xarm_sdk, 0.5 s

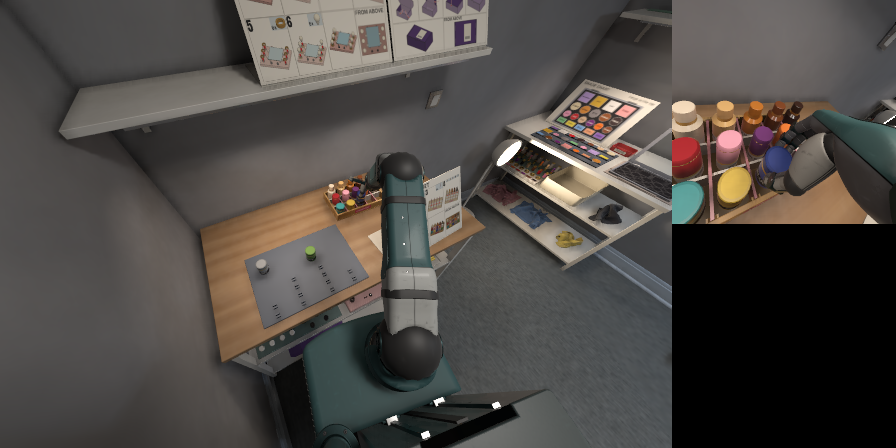R 740 -185 102, 16 24 -96, 78 -63 -3, 36, tips 15 19 124, 24 70 126, 6 71 125. Base. Head -16 51. Camera 13 152 859, 60 -17 -78, -27 -96 0
arm.set_servo_cartesian([740.4, -184.8, 101.9, -178.2, -16.6, 50.5])
arm.set_gripper_position(320)
arm.move_thumb(15.2, 19.4, 124.5)
arm.move_index(24.0, 70.3, 125.5)
arm.move_middle(6.4, 70.8, 125.3)
base.move(0.0, 0.0, 0.0)
head.move(-15.9, 51.4)

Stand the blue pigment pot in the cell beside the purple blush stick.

arm.set_servo_cartesian([740.2, -185.4, 65.9, -177.7, -16.5, 50.2])
arm.set_gripper_position(188)
arm.move_thumb(16.0, 33.6, 121.8)
arm.move_index(23.1, 63.9, 124.0)
arm.move_middle(6.4, 64.9, 123.5)
